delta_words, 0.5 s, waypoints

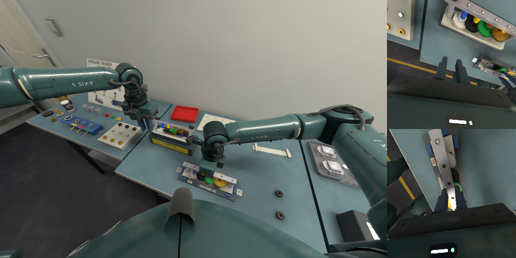R 57 466 240, 0 100 0, 35 0 93, 17. L -187 360 373, 0 100 0, 97 0 -23, 21. Base. Camera 542, 0 70 72, 100 0 0

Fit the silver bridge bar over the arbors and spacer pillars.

R down 6 tipaway 0 close 17 L right 0 B500500500
